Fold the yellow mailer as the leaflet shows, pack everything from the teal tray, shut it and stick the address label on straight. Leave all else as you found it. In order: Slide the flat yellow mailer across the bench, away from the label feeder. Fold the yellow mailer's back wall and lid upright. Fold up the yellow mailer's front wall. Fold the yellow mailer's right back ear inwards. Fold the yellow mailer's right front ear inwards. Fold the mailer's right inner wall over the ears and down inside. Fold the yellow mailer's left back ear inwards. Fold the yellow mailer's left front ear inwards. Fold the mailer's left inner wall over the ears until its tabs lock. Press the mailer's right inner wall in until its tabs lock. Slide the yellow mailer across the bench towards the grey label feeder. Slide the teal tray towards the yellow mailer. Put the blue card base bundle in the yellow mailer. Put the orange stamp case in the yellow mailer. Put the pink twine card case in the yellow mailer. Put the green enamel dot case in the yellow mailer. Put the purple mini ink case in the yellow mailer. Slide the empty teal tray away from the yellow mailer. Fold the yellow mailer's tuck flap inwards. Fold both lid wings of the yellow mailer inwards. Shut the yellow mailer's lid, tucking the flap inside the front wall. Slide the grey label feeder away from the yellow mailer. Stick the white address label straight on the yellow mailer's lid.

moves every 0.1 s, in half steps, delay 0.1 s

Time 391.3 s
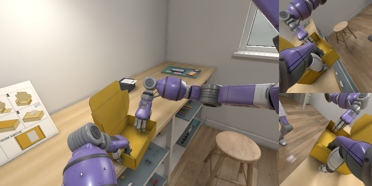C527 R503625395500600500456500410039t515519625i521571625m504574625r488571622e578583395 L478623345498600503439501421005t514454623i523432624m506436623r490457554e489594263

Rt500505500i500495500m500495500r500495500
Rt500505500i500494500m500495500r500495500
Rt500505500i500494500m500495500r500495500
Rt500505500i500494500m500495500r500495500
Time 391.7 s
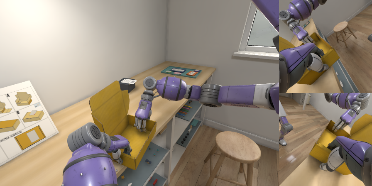C527 R503625395500600500456500410028t515524625i521565626m504568625r488565622e578583395 L478623345498600503439501421005t514454623i523432624m506436623r490457554e489594263

Rt500505500i500494500m500495500r500495500
Rt500505500i500494500m500495500r500495500
Rt500505500i500494500m500495500r500495500
Rt500506500i500493500m500495500r500495500
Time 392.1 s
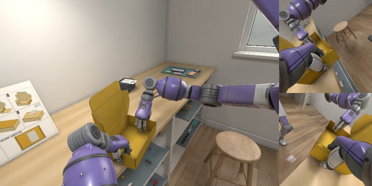C527 R503625395500600500456500410015t515530625i521558626m504562625r488559622e578583395 L478623345498600503439501421005t514454623i523432624m506436623r490457554e489594263

Rt500501500i500493500m500495500r500495500
R497502503i500498499m500495500r500499500
R497500503i500499498m500495500r500500499
R498498504m500497500
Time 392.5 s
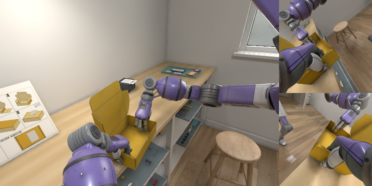C527 R503625395500600500456500410010t515531625i521554627m504556626r488555622e578583395 L478623345498600503439501421005t514454623i523432624m506436623r490457554e489594263

Rt501521493i499484494m500496497r500497499
Rt504536484i497475489m500491494r500496498
Rt506546475i496468485m501487492r501494497
Rr501495498
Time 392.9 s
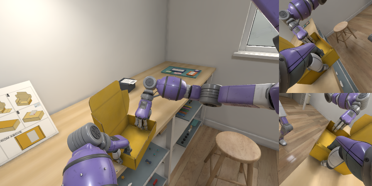C527 R503625396500600500456500410003t515534624i523552626m504553624r487554621e578583395 L478623345498600503439501421005t514454623i523432624m506436623r490457554e489594262

Rt506543476i495470484
Rr500496498
Rr500495498
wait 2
R497506501t505538480i496474487m499491495r501496498
R497508501t505534484i497477489m499493496r501496499
